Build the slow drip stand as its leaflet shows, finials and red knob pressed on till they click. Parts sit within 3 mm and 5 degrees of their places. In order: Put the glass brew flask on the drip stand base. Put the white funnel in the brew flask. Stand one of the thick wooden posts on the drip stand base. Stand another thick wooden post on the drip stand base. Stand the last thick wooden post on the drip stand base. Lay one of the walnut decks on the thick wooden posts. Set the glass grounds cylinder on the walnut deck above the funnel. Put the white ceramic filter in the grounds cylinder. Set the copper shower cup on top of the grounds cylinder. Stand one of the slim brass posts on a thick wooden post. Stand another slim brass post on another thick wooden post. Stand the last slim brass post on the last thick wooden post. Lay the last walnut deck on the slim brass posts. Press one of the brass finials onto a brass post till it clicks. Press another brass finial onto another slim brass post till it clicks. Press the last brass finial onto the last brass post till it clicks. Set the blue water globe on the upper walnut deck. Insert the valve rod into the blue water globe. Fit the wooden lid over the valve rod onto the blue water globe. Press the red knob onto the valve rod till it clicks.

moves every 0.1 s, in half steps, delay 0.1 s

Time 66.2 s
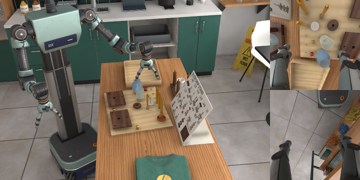C534 R352777594501600500583499556126t500425646i512574647m488574647e309743656 L505759684500600500402501478126t500576646i512426646m488426647e459725744

hold
hold
hold
hold
hold
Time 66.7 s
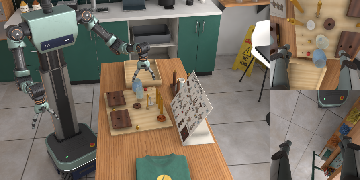C534 R352777594500600500583500556126t500425646i512574647m488574647e308743656 L505760684499600500403499478126t500576646i512426646m488426647e458725744

hold
hold
hold
hold
hold
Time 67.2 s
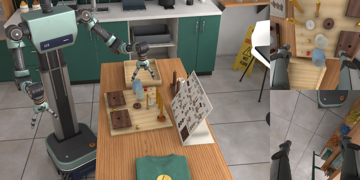C534 R351777594500600500583500556126t500425646i512574647m488574647e307743656 L504760684500600500403500478126t500576646i512426646m488426647e458725744

L490496501495500493500
L480496503492500486500
L467498502487500479500
L454504500482502474500
L430518498482502479500
